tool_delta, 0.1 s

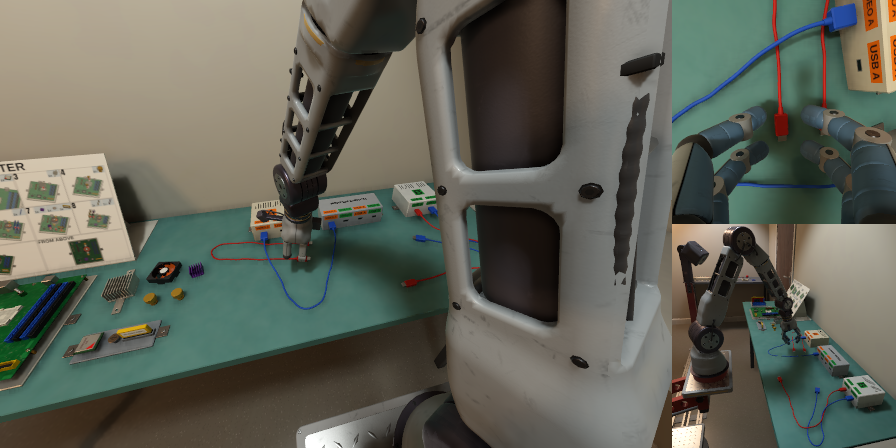R -107 446 435, -17 95 26, 2 -26 97, 30, tips 18 -23 147, 18 23 146, -18 23 146, -18 -23 147. Base. Head -13 40. Camera 514, 0 64 77, 100 0 0

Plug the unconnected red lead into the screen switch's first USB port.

R503498505500500501501i500500500m500500500r500500500 B500500500 E501499
